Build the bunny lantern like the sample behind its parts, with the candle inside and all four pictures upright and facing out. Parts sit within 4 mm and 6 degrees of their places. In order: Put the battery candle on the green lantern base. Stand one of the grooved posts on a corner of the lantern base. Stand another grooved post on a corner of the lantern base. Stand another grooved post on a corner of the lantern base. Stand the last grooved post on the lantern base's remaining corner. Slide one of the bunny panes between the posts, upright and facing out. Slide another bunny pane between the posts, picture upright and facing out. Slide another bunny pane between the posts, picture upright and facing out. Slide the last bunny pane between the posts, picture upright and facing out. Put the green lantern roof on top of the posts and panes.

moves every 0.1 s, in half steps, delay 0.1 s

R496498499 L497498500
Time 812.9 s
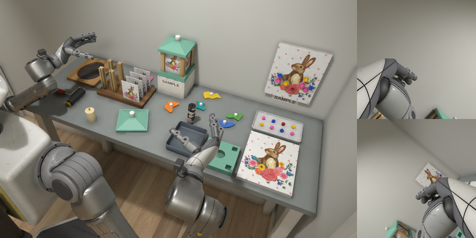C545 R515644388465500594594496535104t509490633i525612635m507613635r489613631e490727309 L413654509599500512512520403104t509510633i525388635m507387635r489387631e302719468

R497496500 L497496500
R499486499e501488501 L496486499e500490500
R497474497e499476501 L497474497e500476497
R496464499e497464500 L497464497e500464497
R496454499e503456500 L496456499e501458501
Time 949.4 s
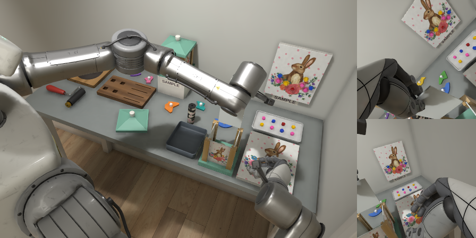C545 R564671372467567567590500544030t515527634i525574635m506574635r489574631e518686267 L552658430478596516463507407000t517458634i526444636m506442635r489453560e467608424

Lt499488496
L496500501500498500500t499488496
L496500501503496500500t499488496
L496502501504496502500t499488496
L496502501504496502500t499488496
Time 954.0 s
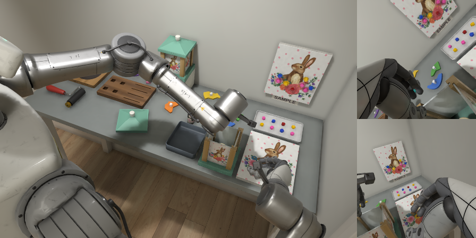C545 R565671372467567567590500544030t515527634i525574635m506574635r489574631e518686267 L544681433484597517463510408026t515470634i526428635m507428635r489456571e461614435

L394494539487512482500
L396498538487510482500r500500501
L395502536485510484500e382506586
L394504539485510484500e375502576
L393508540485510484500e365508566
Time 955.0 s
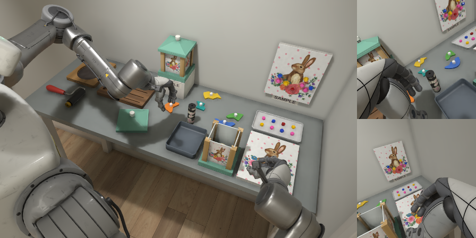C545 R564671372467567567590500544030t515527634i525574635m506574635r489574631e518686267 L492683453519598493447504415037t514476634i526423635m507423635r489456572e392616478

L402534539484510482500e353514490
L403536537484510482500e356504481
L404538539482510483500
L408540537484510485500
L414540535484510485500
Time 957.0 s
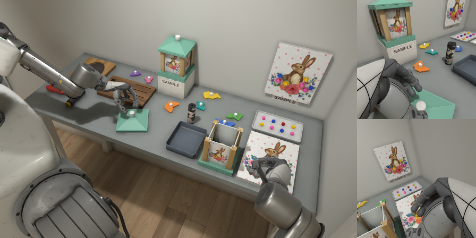C545 R564670372467567567590500544030t515527634i525574635m506574635r489574631e518686267 L454702467538587467435500424037t514476634i526423635m507423635r489456572e338623469

L503532498
L502528496e510524500
L500516497
hold
hold
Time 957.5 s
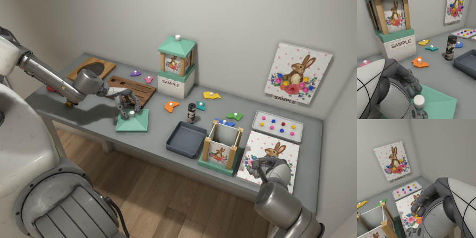C545 R564671372467567567590500544030t515527634i525574635m506574635r489574631e518686267 L455709467538587468435500424037t514476634i526423635m507423635r489456572e340629468

Lt500497500i500501500m500501500
Lt501494500i500505500m500505500
hold
Lt501495500i500505500m500505500
Lt501496500i500505500m500505500
Lt501496500i500505500m500505500
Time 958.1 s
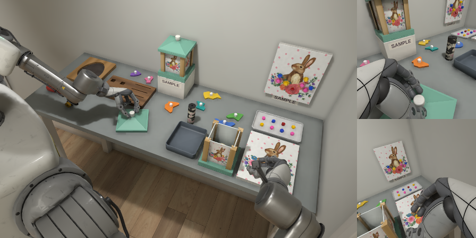C545 R564671372467567567590500544030t515527634i525574635m506574635r489574631e518686267 L455709467538587468435500424024t515469634i526429635m507429635r489456572e340629468

Lt500498500i500505500m500505500
Lt500501500i500505500m500505500
Li500505500m500500499
Lt500497500i500501500m500501500
Lt501489498i499502499m500503499r500500498
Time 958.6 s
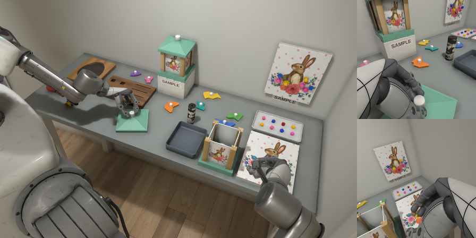C545 R564671372467567567590500544030t515527634i525574635m506574635r489574631e518686267 L455709467538587468435500424019t515469635i526435636m507433635r489456572e340629468

Lt502483495i499505498m500507498r500500497
L499496498t501486496m500506498r500500497
L500482497t501487496i499507498m499507497r500500497
L506464495t501487496m499508497r500500497
L528446484500504500500t501487496r500500497
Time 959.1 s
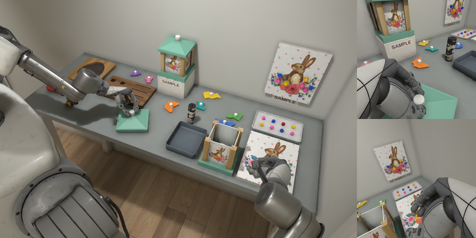C545 R564671372467567567590500544030t515527634i525574635m506574635r489574631e518686267 L455707467538587468435500424015t516466634i526435636m507434635r489456567e340628469

L554434472500508500500t501486496i498507498r500500497
L570430463500512500500t501484495i498508497m500508497r500499497
L576430461501514502500t501482495i498509497m500509497r500499497e573462528
L574430459501512502500t501482495r500499497e576460525
L573430461500512500500t501482494e578460521
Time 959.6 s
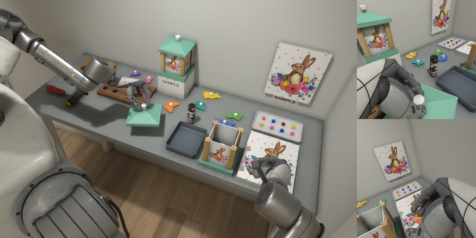C545 R564671372467567567590500544030t515527634i525574635m506574635r489574631e518686267 L472690459535587465428500430015t516466634i526435635m507435635r489455562e351619474

L573428461502512499500t501482494r500499498e577458520
Re504504505 L573428461502512499500t501482494r499498499e581456515
L574430459500512500500t501482494e582452509
L577434460501512502500t501482495m500509496
L584454455503512500500t501483495
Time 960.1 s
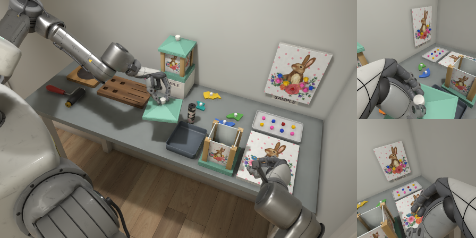C545 R564671372467567567590500544030t515527634i525574635m506574635r489574631e518686267 L492672448530587461421500439015t516466634i526435635m507434636r489453560e372607478

L591472452502512499500t501482494
L593488451502512499500t501482494m499509496e606498491
L594494452502512499500t501482494e608496484
L594498452502512499500t501482494e608500477
L593498451502512499500t501483494e606502471
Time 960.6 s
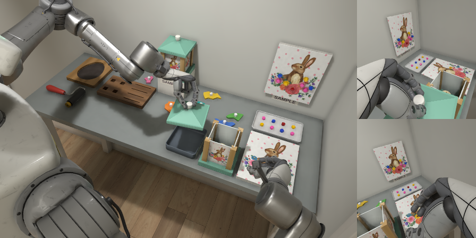C545 R564671372467567567590500544030t515527634i525574635m506574635r489574631e518686267 L517667435525588459414500448015t516466634i526435635m507435635r488453560e399602477

L593498451500512497500t501483494e599502466
Re506498501 L593496451500510497500t501483495e599498459
L590498453502510499500t501482495
L582496459502510499500t501482495
L551514472t500482494
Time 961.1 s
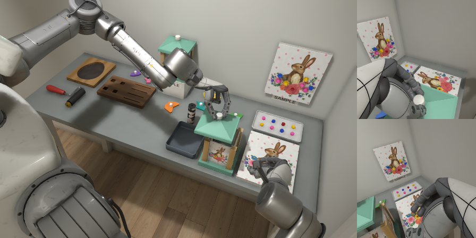C545 R565671372467567567590500544030t515527634i525574635m506574635r489574631e518685266 L542667422520588457409500458015t516466634i526435635m506435635r488453560e426600467

L522522489500502497500t500482494
L503518500t500482494
Lt500483494
Lt500483494
Lt500483495
